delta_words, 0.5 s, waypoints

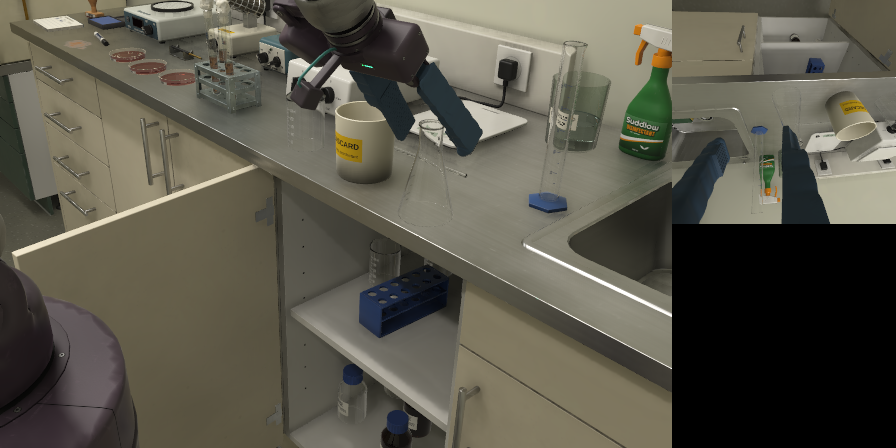R 95 323 861, 40 78 47, -77 0 64, 84. Camera 1402, 0 48 88, 100 -1 0

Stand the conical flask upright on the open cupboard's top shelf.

R left 21 down 4 away 67 tipaway 12 cw 14 tipright 13 close 8
